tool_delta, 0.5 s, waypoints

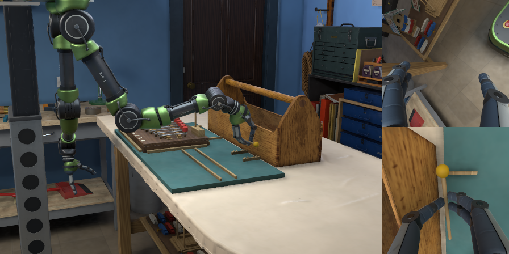R 234 491 1801, 35 93 10, -84 36 -41, 3, tips 0 -9 145, 12 11 147, -12 11 146. L -573 863 2321, 49 84 22, -52 49 -70, 126, tips 0 75 145, 12 -74 147, -12 -74 147. Base. Camera 1528, 0 23 97, 100 0 0

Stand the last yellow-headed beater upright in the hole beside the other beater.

R410506405510542429497t500507497i500493497m500494498 L499500500 B500500500
